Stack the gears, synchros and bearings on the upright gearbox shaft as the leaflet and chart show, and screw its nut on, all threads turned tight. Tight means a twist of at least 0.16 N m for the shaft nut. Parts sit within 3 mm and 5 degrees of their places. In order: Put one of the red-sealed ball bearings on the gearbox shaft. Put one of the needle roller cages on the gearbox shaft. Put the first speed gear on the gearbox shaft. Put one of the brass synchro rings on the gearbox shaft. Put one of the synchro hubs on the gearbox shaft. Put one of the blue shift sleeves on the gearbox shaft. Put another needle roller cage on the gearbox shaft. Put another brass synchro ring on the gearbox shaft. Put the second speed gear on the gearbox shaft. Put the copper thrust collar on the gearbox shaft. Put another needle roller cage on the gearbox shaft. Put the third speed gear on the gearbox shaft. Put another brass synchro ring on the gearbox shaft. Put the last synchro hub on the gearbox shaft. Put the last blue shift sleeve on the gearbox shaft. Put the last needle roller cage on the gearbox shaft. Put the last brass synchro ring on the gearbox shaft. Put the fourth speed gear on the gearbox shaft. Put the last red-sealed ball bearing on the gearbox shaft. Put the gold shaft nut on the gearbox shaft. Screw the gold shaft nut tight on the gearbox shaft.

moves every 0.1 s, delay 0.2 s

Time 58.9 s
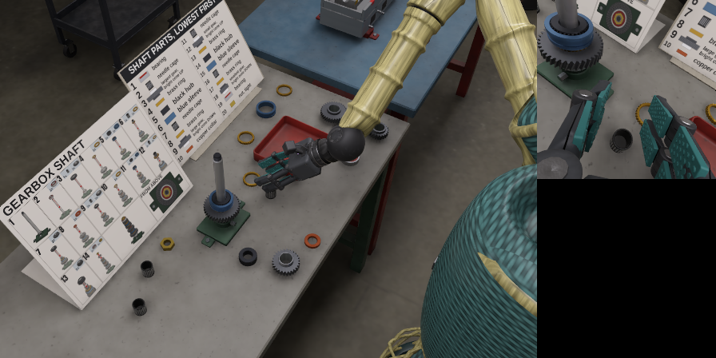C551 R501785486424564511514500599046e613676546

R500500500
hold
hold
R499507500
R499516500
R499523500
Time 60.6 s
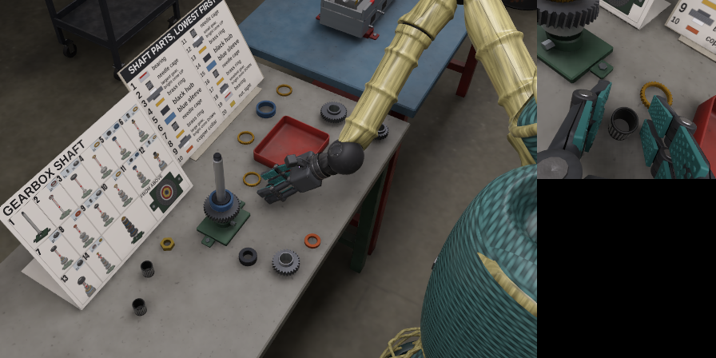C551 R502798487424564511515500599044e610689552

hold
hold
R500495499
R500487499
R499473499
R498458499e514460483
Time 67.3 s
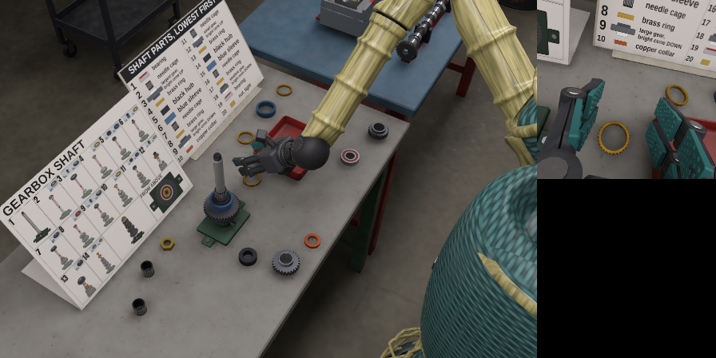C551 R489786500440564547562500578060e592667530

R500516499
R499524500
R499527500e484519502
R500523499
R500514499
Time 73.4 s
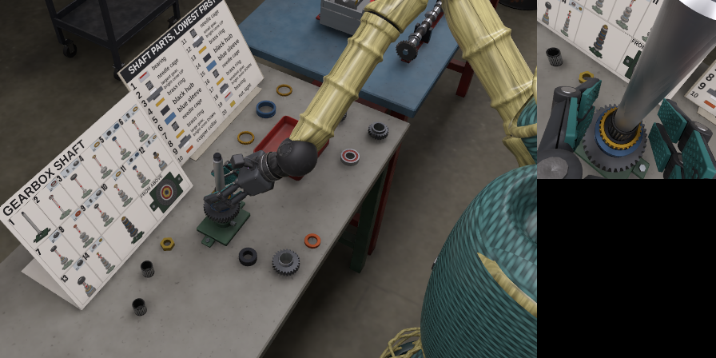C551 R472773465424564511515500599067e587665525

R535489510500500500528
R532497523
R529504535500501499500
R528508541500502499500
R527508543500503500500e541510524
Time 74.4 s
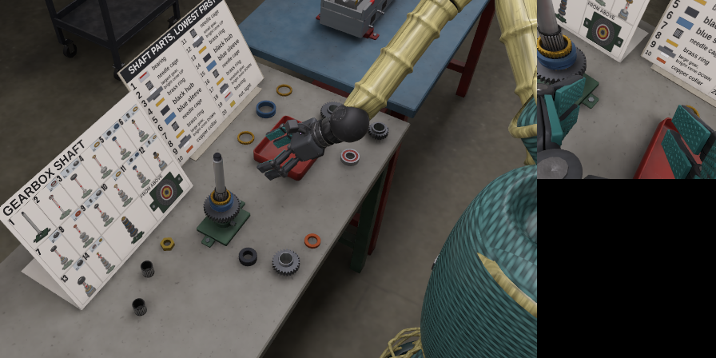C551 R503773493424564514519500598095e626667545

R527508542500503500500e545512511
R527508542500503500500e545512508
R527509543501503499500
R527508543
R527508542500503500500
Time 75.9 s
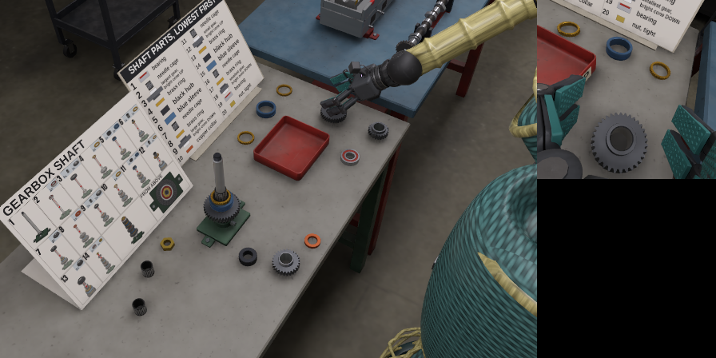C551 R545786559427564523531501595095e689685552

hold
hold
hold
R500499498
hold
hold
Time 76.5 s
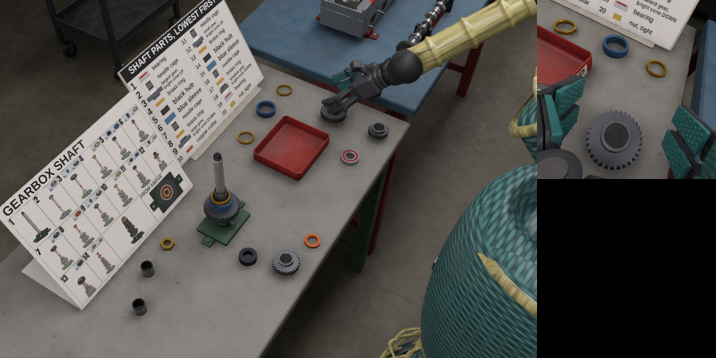C551 R546786561427564524531500595095e689685551

hold
R499506500
R499513500
R500520500
R500523500
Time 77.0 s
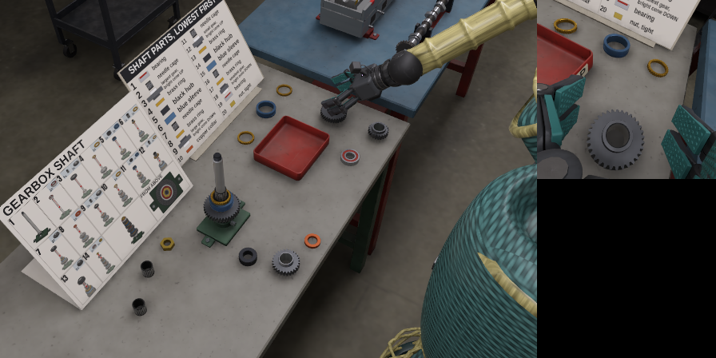C551 R546787560427564524531500595095e689686552

R500519499
R500511499
R500504499
hold
hold
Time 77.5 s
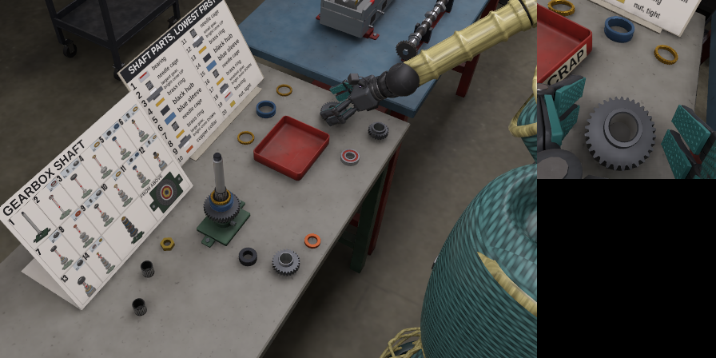C551 R546797560427564524531500595095e689696556

hold
R500500500500500500466
hold
hold
hold
hold
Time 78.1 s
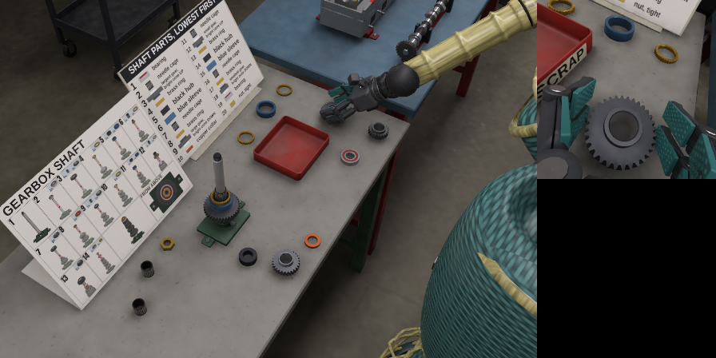C551 R546798560427564524531500595076e689696556

hold
R500495499
R499487499
R496475495
R492461488
R485457479
R478462471
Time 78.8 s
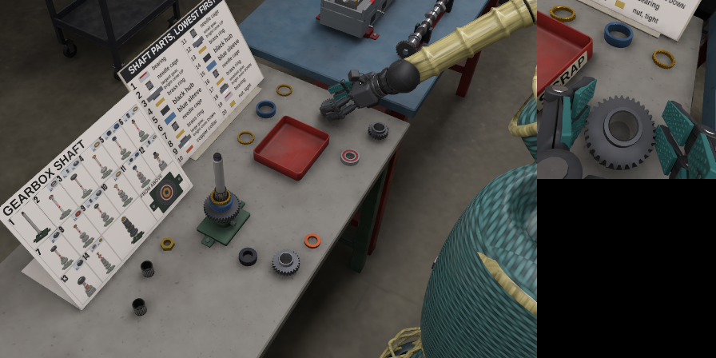C551 R545792560427564523531501595076e689692555

R473467467501499500500
R473469466500497500500
R473468465500497500500
R473468464500498500500e469466484
R473469464500498500500e470467482
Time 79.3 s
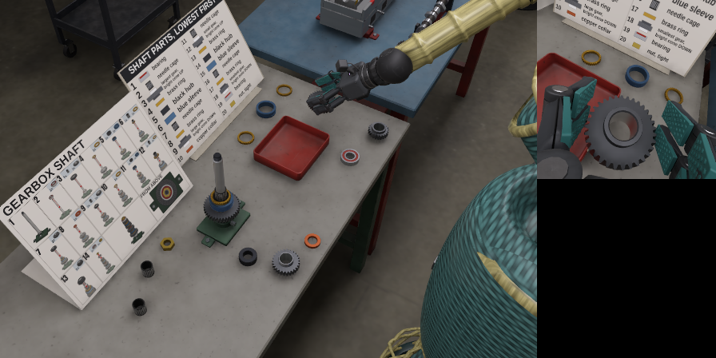C551 R533773545427564522529500596076e677672548

R473469465500497501500e471469479
R474469465500497501500e472469477
R473469465500498500500e472470476
R472471464500498500500e471471474
R472473464500498500500e471472472
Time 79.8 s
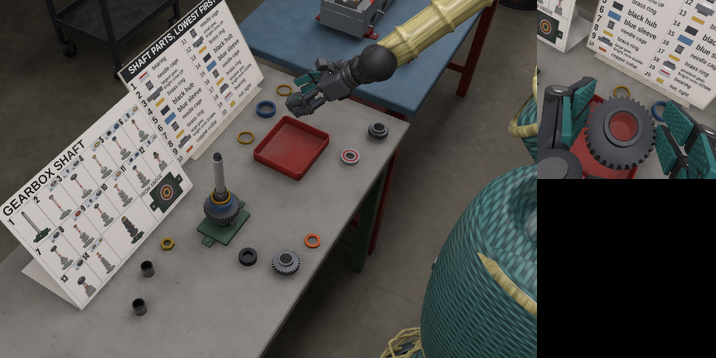C551 R518756525426564519526500597076e660654537

R472473464500498500500e472474471
R472473463500497501500e472475469
R471475461500497501500e472477468
R471477462500498500500e471480468
R470480461500498500500e471482468
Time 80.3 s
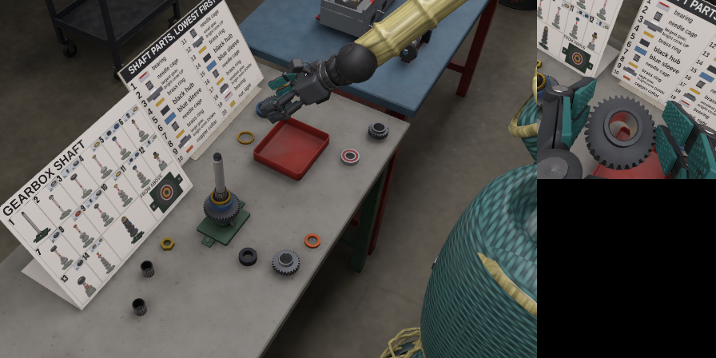C551 R502741505425565517522500598076e643638521

R469481460500497501500e470485468
R469485459500497501500
R469488459500498500500
R470493461500498500500
R472497464500498501500
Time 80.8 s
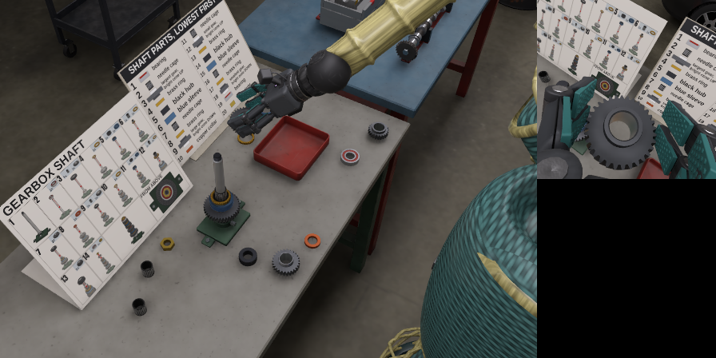C551 R485731483425565513518500598076e626628503

R478500472500498501500
R486500481
R493500490
hold
R501499500
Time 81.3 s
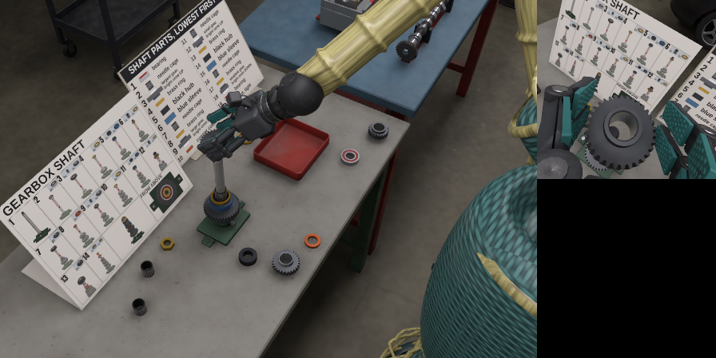C551 R472731466424565511515500599076e611627492

hold
hold
hold
hold
R501499501
hold
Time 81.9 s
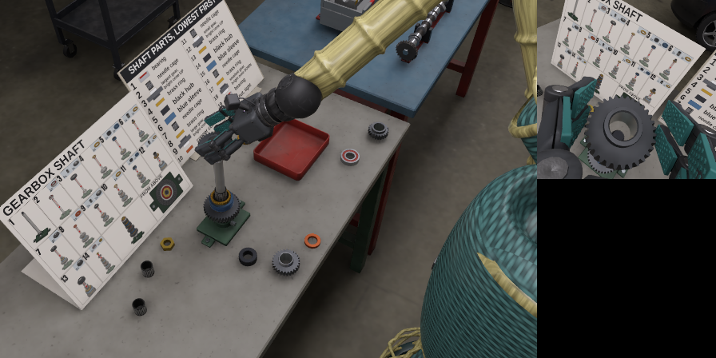C551 R471731465424564511515500599076e610628492

hold
hold
R501506499
R501515500
R500530500
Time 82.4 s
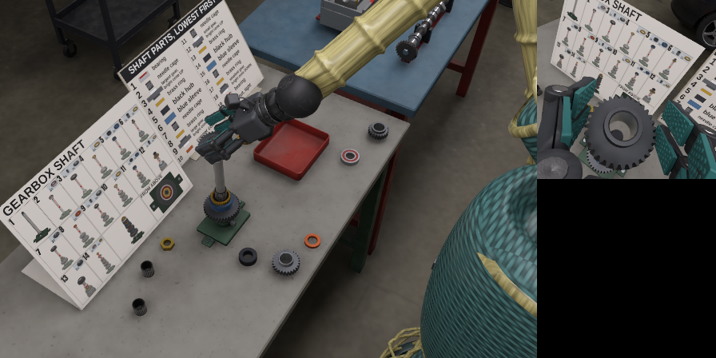C551 R471731465424564511515500599076e610628493

R500542500
R500548500
R501548500
R501539500e477527520
R501529499e483519512
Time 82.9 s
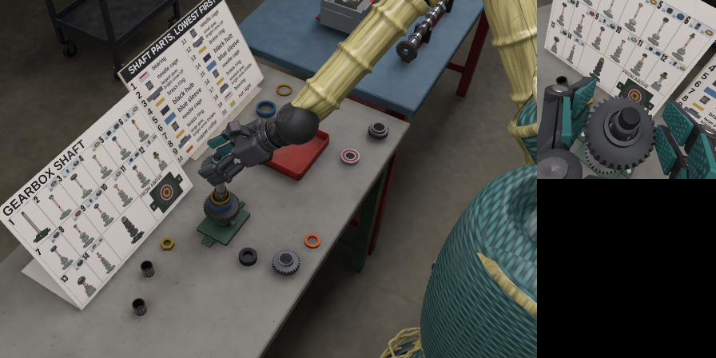C551 R471752465424564511515500599076e600639505

R501520498e488514508
R501515499e491512507
R501515500
R500516500
R500513500
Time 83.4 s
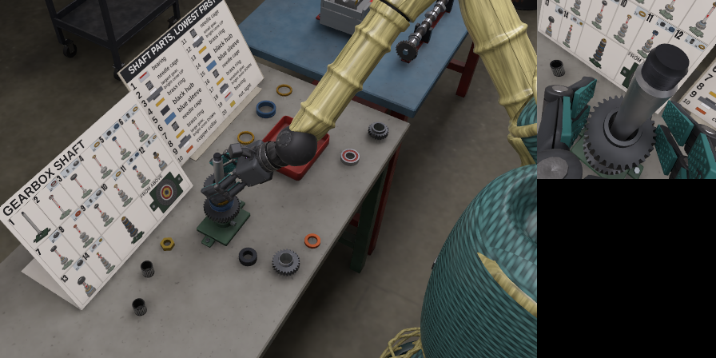C551 R471766465424564511515500599076e590651513

R501508500
R501503499
hold
hold
R500501500500500499518
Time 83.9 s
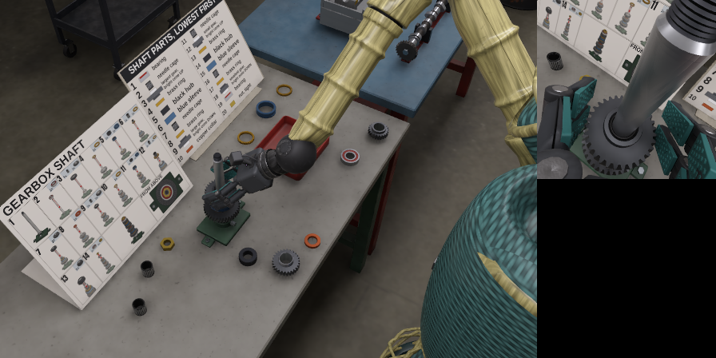C551 R472771465424564511515500599076e587656516

hold
hold
hold
hold
hold
R503498499
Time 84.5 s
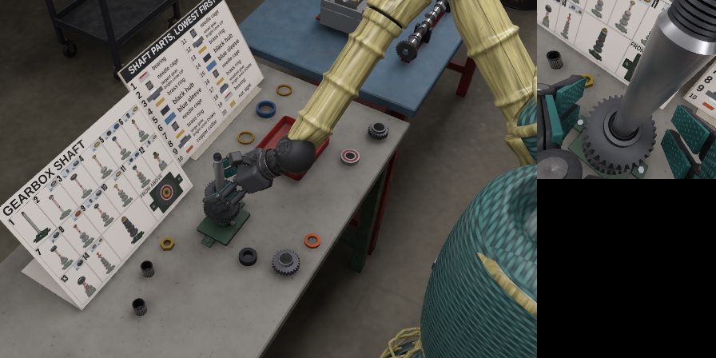C551 R472772465424565511515500599094e587656515

R510495498
R521491496
R533486495
R538488494500502500465
R539497492500505500500e514490498
R535507491500510500500e501493492
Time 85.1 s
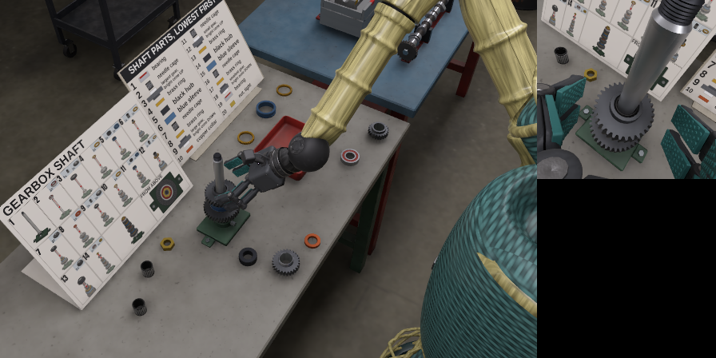C551 R481768464424564511515500599094e594652517

R529512492500515500500
R526514493500517499500
R525514493501517499500
R526515493501518500500
R526515493500518500500
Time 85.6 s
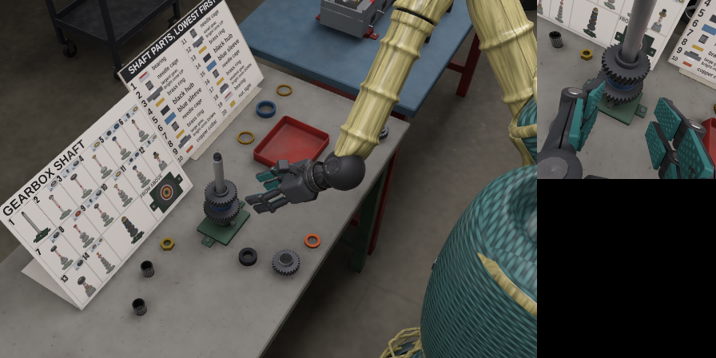C551 R497770460427564524532501595059e593649512

R526515493500518499500
R526514493500518499500
R526514492501518500500
R526514492501518500500e472505473
R524514493500517500500e475506476
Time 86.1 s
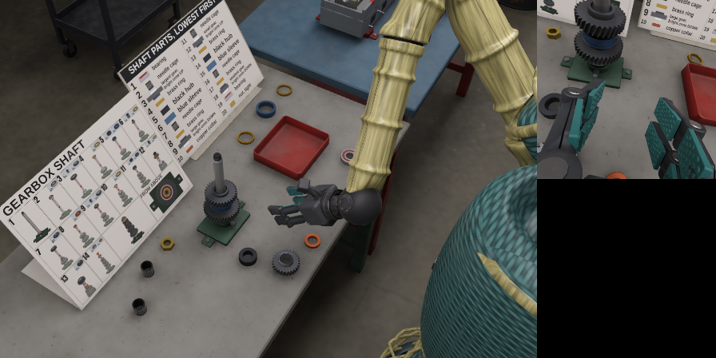C551 R513778456441565548563500578059e580650501

R523513494500516499500
R518510495500513499500
R511507496500509500500
R506503498
hold
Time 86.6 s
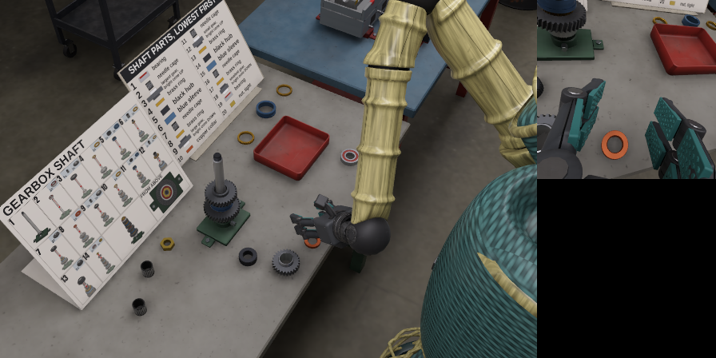C551 R526785453457564563583500556059e568653490

R501501500500501499500
hold
hold
R500507499
R500516499
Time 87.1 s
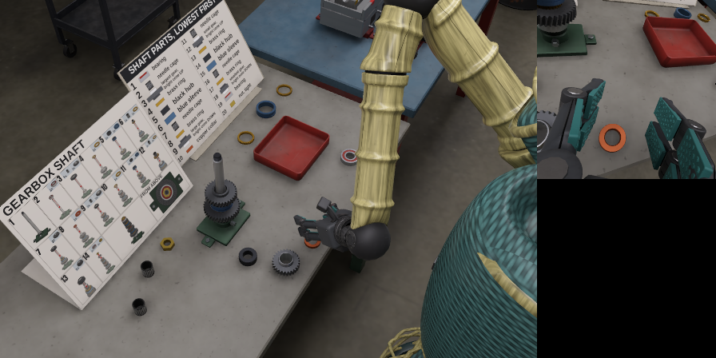C551 R528786453460565565585500552059e566654489

R499524499
R499527499
R500523499
R501514499
R501506499
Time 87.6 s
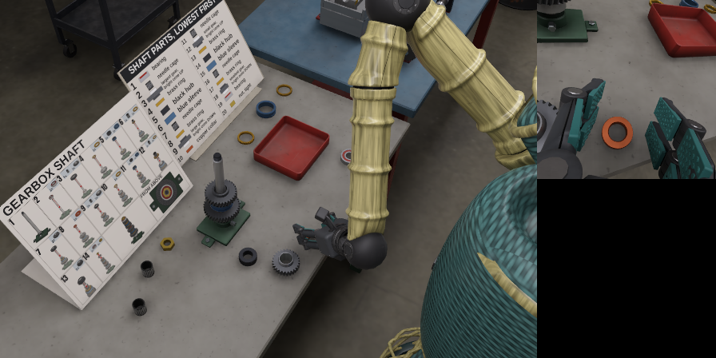C551 R528795452460565565585500552059e558661486

hold
hold
R500500500500500500465
hold
hold
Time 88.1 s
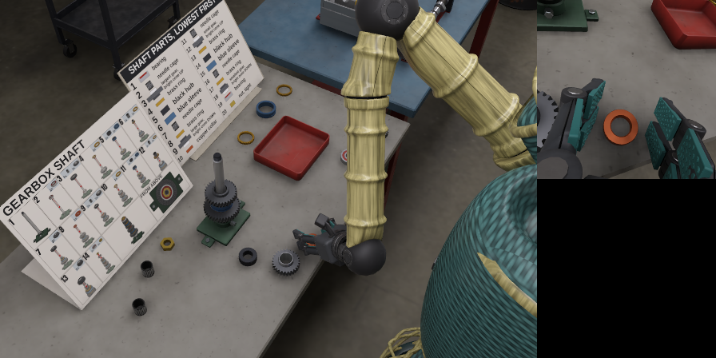C551 R528799452460565565585500552059e555665485

hold
hold
hold
R500495500
R500487500
R499474500
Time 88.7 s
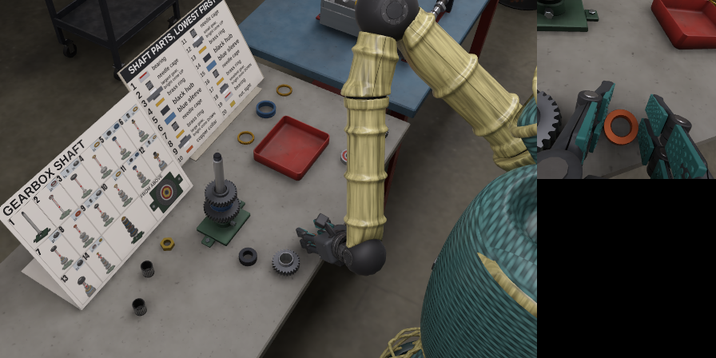C551 R528799452460564565585500552039e555665485

R497460500
R495452501500497500500
R491448503500492500500
R488448504500488500500
R487448503500486501500
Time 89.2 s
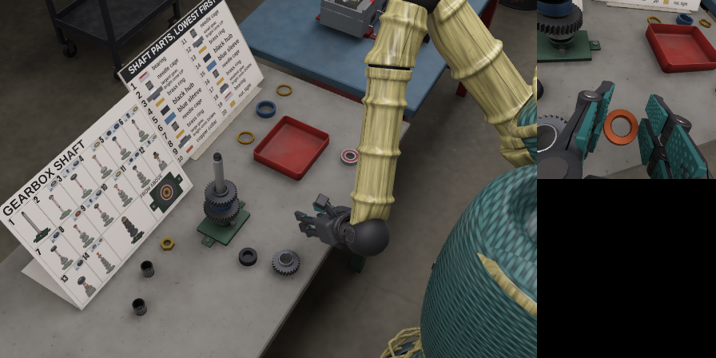C551 R526780452458565564583500556039e569652490

R485448503500485501500
R484449504500485500500
R482450504500486500500
R480451505500486501500
R477453505500485501500
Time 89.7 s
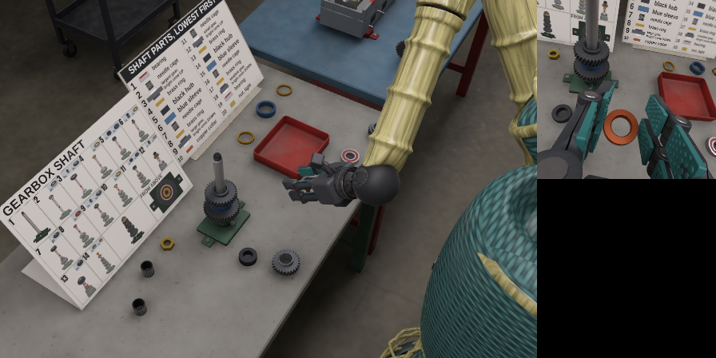C551 R518751454443565550565500576039e599639503

R473456507500485501500
R467465508500486501500
R462479509500487500500
R457493510500487500500
R452503512500487501500
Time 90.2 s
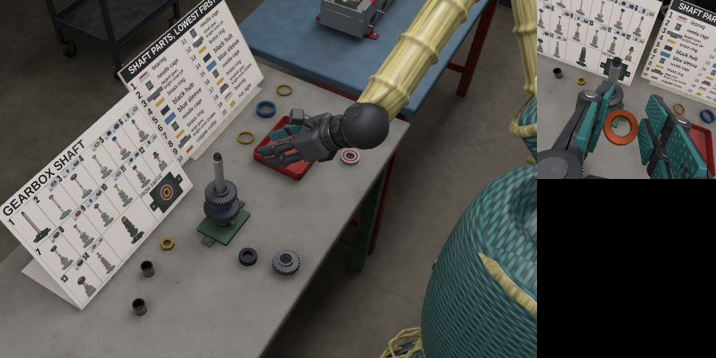C551 R503728458431565533543500590039e618639516

R451509512500487501500
R454512511500487501500
R465511508500489501500
R478509505500493501500
R488506502500496500500
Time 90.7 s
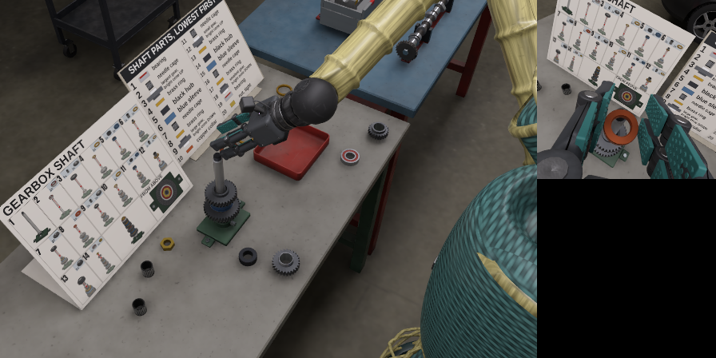C551 R477730464425565515520499598039e610650525

R495503500
hold
hold
hold
hold
R500501499
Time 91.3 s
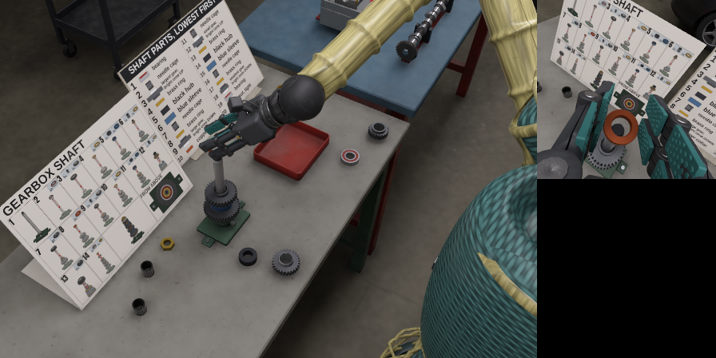C551 R473732465424564511515500599039e607654527

hold
hold
hold
R499506500
R499512500
R499518500
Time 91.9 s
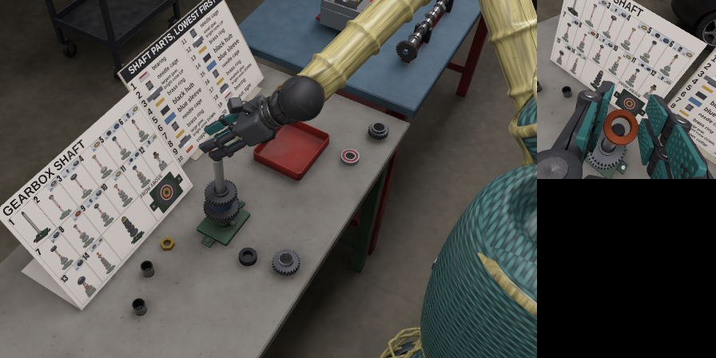C551 R473733465424564511515500599039e606654527

R500522499
R501530499
R500538500
R500542500
R500540500
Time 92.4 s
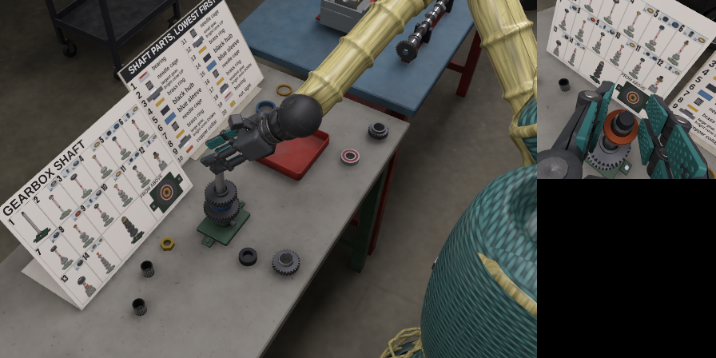C551 R473746465424564512515499599039e601659529

R500532499
R500523499
R500515500
R500509500
hold
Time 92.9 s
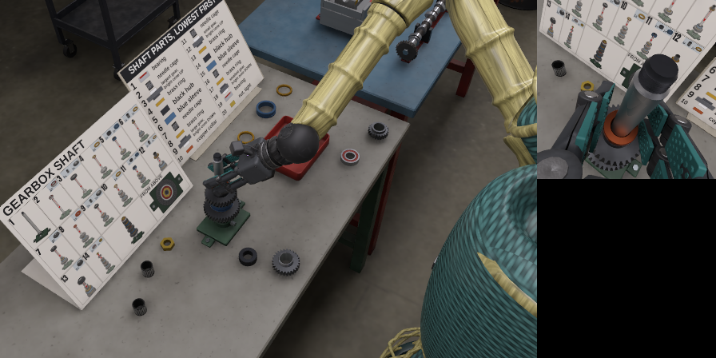C551 R472764465424564511515500599039e593670533

hold
hold
R500501500500500500519
hold
hold
hold
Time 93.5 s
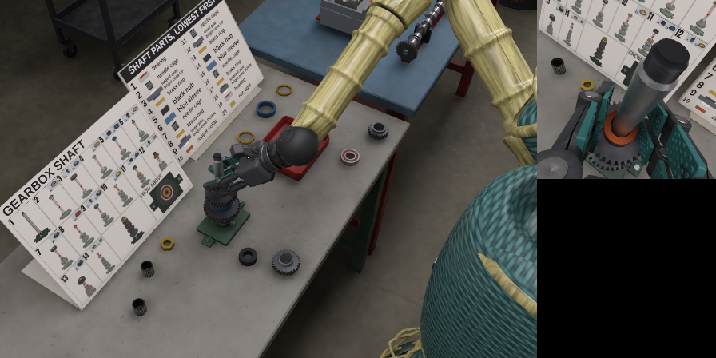C551 R473765465424564511515500599039e592672534

R501499499
R507496498
R514492497
R524488494
R529486491500500500488
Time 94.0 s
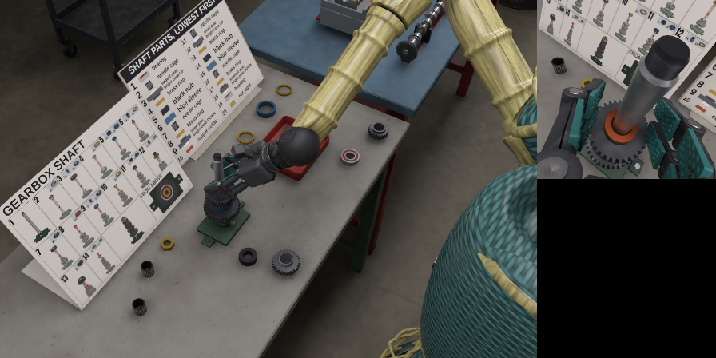C551 R474765465424564511515500599058e593672534

R521492484
R508500477500501500500
R495509467500502499500
R485514460500503499500
R476517460500504500500
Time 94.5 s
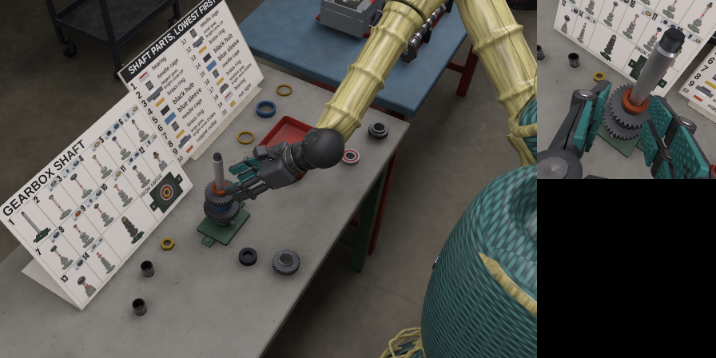C551 R485760458424564512515500599046e596667533

R469520466500504500500
R462520472500503500500
R459519477500503501500
R457519482500503501500
R455520485500504500500
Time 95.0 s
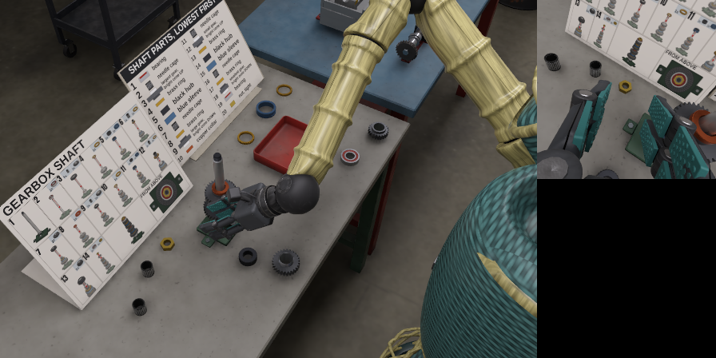C551 R470770439426565517522500598046e570672516

R453519489500504500500e468520473
R453517491500503501500e471520475
R457516493500503501500e475521479
R462514496500502501500e479520482
R473510498500501501500
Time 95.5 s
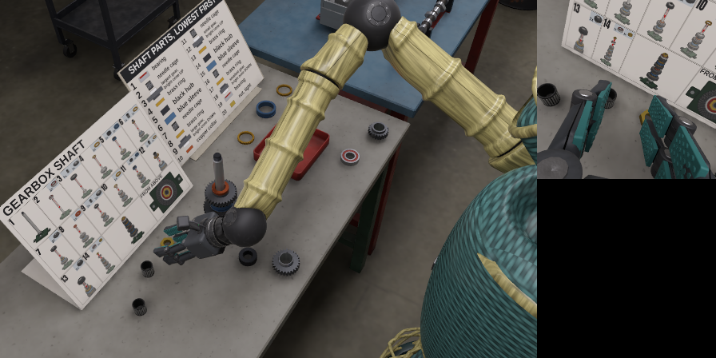C551 R445781430427565522529500596046e551683501

R484505499500501501500
R493501500
R497500501
hold
hold
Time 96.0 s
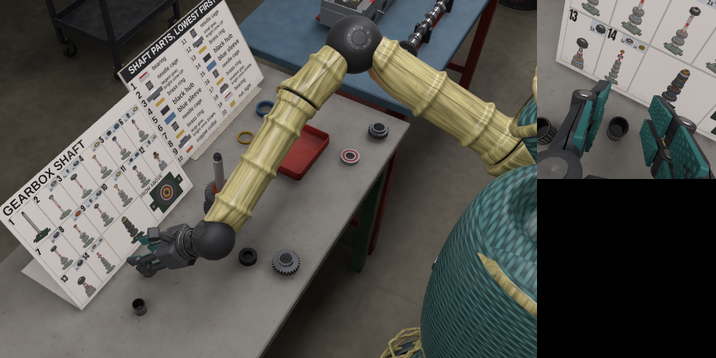C551 R432786428428565524532500595046e543690494

hold
hold
R501499501
hold
R500499500
hold
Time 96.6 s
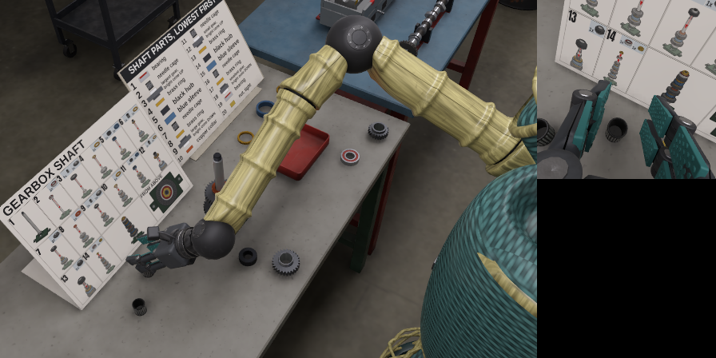C551 R432786429427564524531500595046e544691494

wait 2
R498507500
R496515501
R496523501
R498526500
R500520500
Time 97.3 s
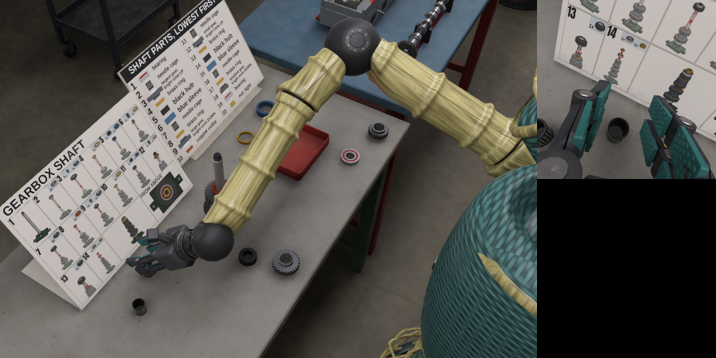C551 R431789429427564524531500595046e542693494

R501513499
R500506500
R500502500
hold
hold
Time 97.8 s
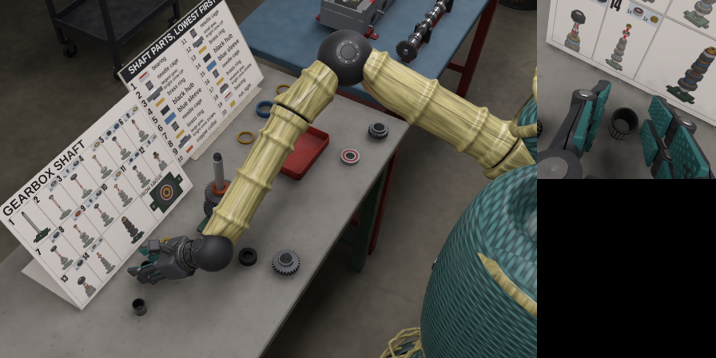C551 R431798429427564524531500595046e540699493

R500500500500500500468
hold
hold
hold
hold
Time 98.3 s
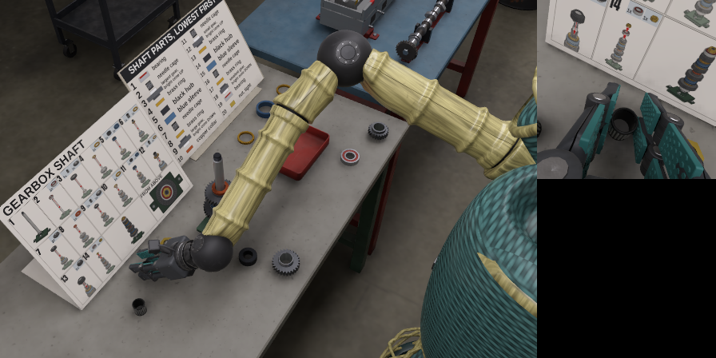C551 R430798429427564524531500595028e540699493

hold
R501495500
R501488500
R503477501
R506464502
R513456505e519467508
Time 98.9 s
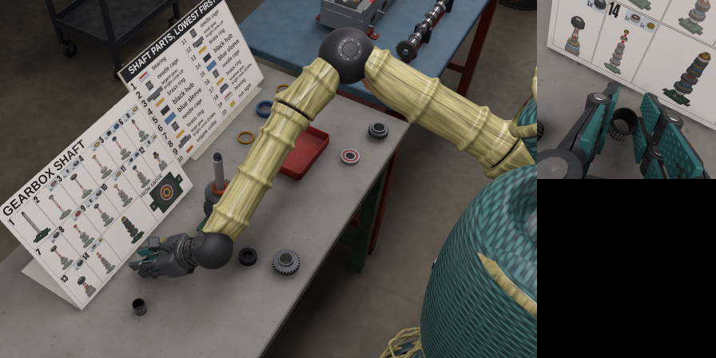C551 R431796429427564524531500595027e540698494

R520455509500499500500e525465514
R525457511500497500500e529467519
R526458513500497499500e532469521
R526459513500497499500e533471521
R527459514500497500500e535472521
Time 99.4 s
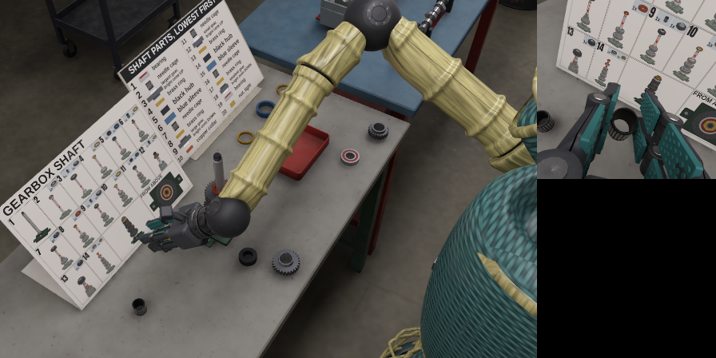C551 R441772434426564522529500596027e552681500

R527460516500497500500e537473521
R527461517499496499500e539475520
R527461518500496499500e541477521
R527462520500497500500e542481521
R526465524500497500500
